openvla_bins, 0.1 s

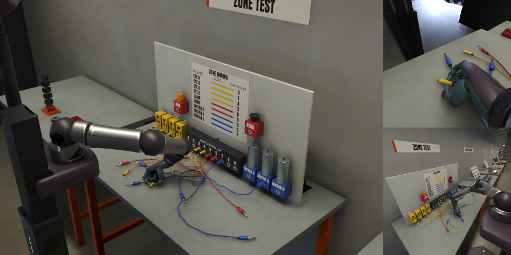R -183 274 1880, -16 99 1, -93 -15 35, 0, tips 18 36 105, 18 59 107, 6 45 63, -10 42 56, -22 42 51. Base. Camera 1077, -2 -89 -45

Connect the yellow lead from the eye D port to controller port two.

130 118 126 128 117 124 0 128 129 128 128 128 128 128 128 128 128 128 128 128 128 128 128 128 128
